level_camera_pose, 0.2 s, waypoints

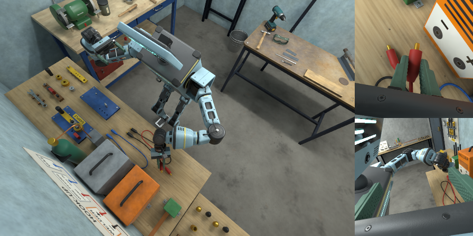R -281 732 737, 76 7 -65, -65 7 -76, 110. L -4 1073 212, 7 79 -60, -99 0 -12, 19. Base. Camera 1174, 8 89 45, 100 -9 0
R430683434576507435435507424110 L499768303507579440401500488019 B500500500

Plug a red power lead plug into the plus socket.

L497768305497579439400500505000
